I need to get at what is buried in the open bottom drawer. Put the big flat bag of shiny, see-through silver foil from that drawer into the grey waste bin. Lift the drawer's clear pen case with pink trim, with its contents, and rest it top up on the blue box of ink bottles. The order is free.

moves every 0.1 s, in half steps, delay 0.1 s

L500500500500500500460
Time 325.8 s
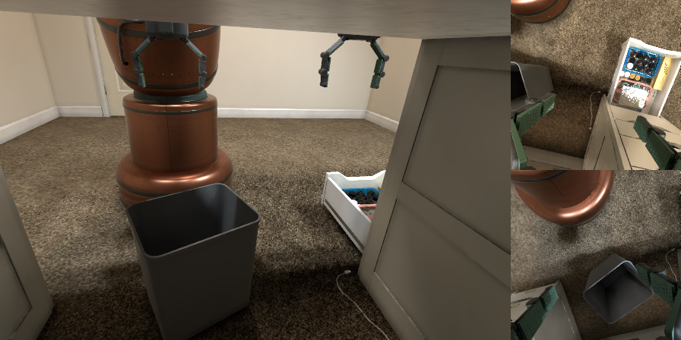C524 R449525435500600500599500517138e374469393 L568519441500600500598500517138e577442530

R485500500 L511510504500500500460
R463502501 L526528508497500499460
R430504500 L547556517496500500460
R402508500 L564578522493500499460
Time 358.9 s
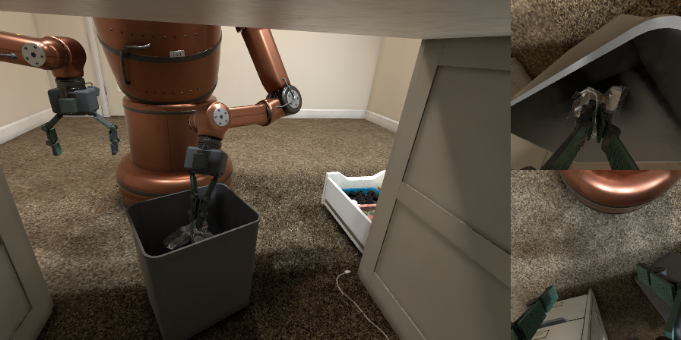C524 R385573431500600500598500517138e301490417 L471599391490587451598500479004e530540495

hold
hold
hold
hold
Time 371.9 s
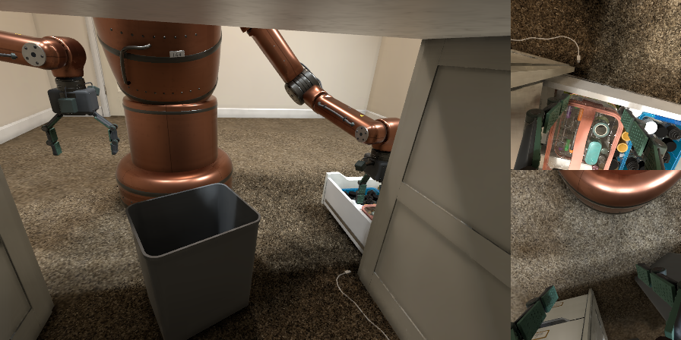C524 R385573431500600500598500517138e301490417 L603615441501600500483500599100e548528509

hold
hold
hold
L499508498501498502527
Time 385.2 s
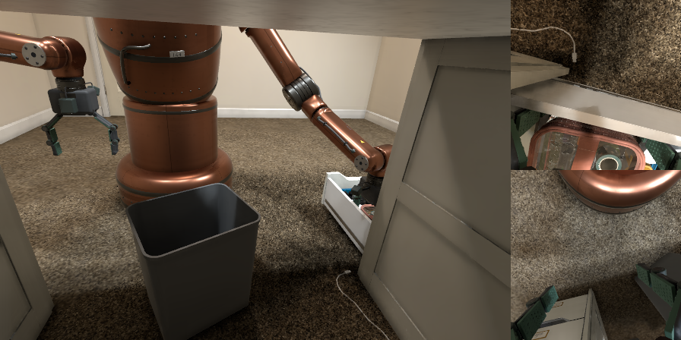C524 R385573431500600500598500517138e301490417 L603635440500600500482500598138e544531495

L505500502498500514500
L510500502496500517500
L510500502496500517500
L509498500
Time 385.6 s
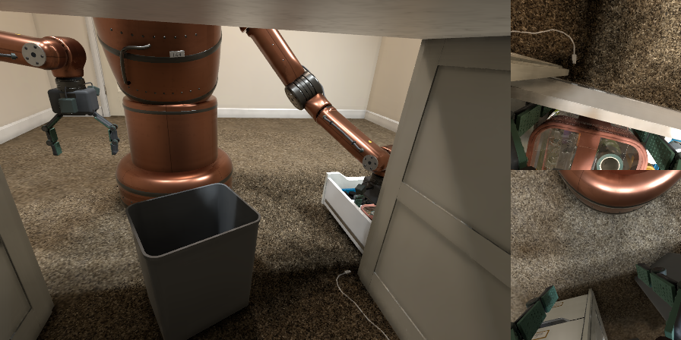C524 R385573431500600500598500517138e301490417 L604636441493600499482500598138e546529492

L509496500499500507500
L507498501
L507498501
hold
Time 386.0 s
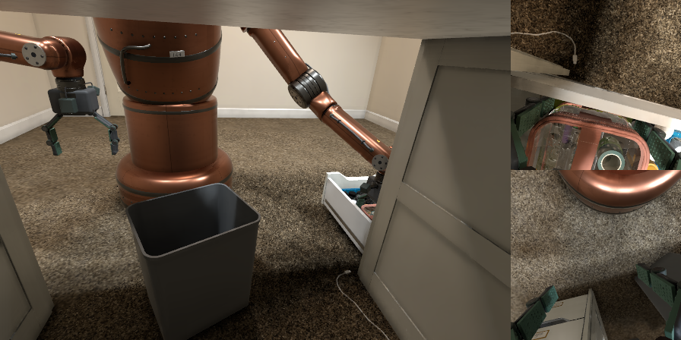C524 R385573431500600500598500517138e301490417 L606635441488599498482500598138e548527486

hold
hold
L504498500500500500490
L503498501500500500490
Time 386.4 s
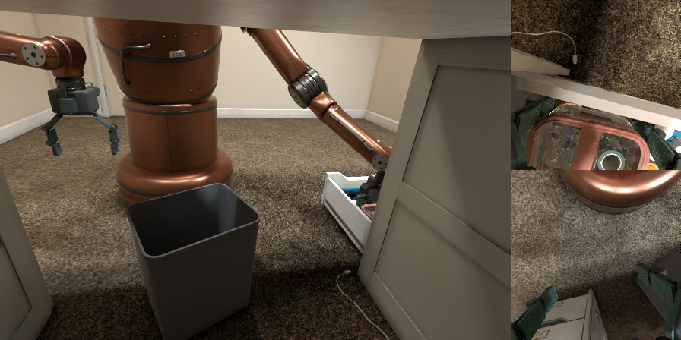C524 R385573431500600500598500517138e301490417 L606635441489599498482500598138e548527486

L503498501501500502490
hold
hold
hold
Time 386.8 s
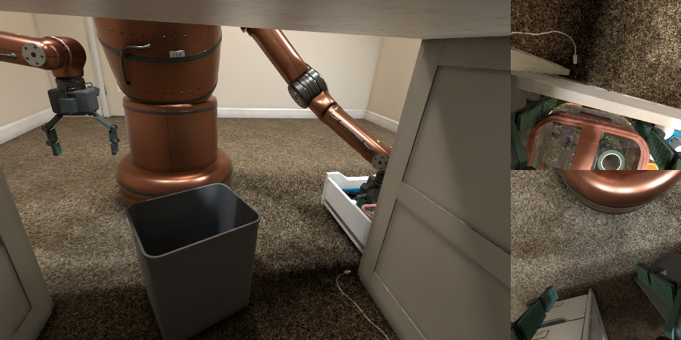C524 R385573431500600500598500517138e301490417 L606635441489599498482500598136e548527486

hold
hold
hold
hold
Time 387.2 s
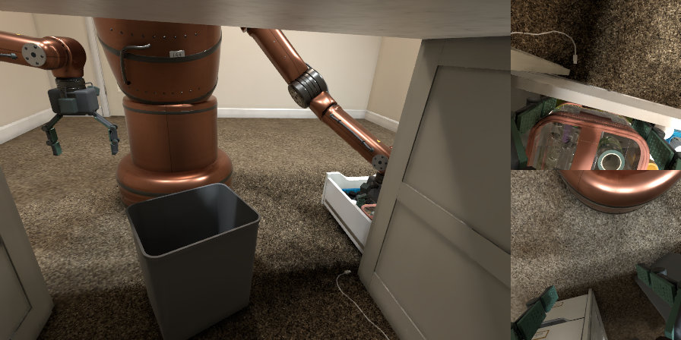C524 R385573431500600500598500517138e301490417 L606635441489599498482500598136e548527486

hold
hold
hold
hold
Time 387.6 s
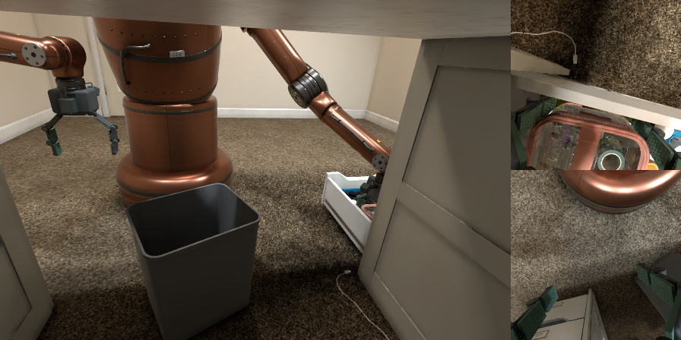C524 R385573431500600500598500517138e301490417 L606635441489599498482500598136e548527486

hold
L500498500
L498498501
hold
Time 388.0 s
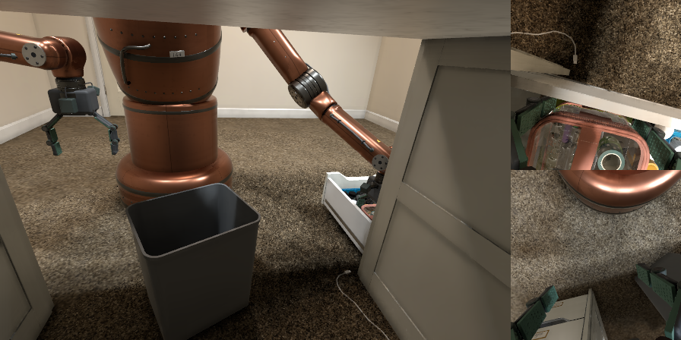C524 R385573431500600500598500517138e301490417 L606635441489599498482500598136e548527486

hold
hold
L501502502
L501506502500498500490
